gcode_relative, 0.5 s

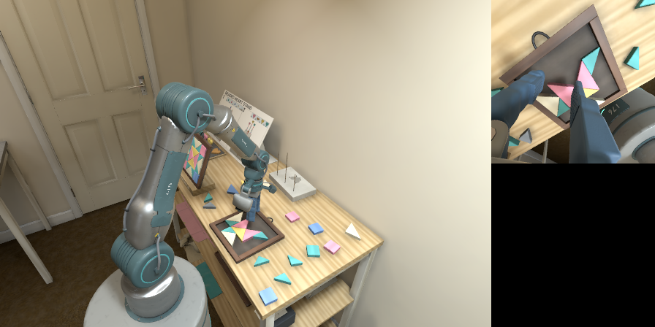R 448 -66 69, -16 -4 -99, -94 -29 17, 48. Base. Camera -205 -511 840, 68 49 -55, 58 -82 -1

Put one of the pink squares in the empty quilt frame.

G91 G1 X93.2 Y-66.8 Z-6.8 A-0.7 B0.9 C-30.2 S48.3
